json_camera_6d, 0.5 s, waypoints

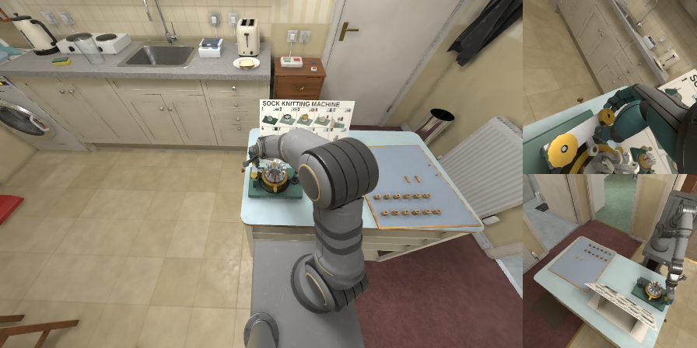R -27 -51 752, 1 59 81, -36 -75 56, 31, tips 12 18 104, 20 60 105, 5 61 105. Base. Camera 699, 0 -59 -81
{"arm": {"position": [-0.027, -0.051, 0.752], "rotation": [-0.932, 0.297, -0.206, -0.362, -0.749, 0.555], "gripper": 0.031, "thumb": [0.012, 0.018, 0.104], "index": [0.020, 0.060, 0.105], "middle": [0.005, 0.061, 0.105]}, "base": [0.000, 0.000, 0.000]}

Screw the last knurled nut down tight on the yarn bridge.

{"arm": {"position": [-0.028, -0.056, 0.750], "rotation": [-0.192, 0.799, -0.570, -0.981, -0.157, 0.110], "gripper": 0.031, "thumb": [0.012, 0.017, 0.104], "index": [0.020, 0.060, 0.105], "middle": [0.005, 0.062, 0.105]}, "base": [0.000, 0.000, 0.000]}
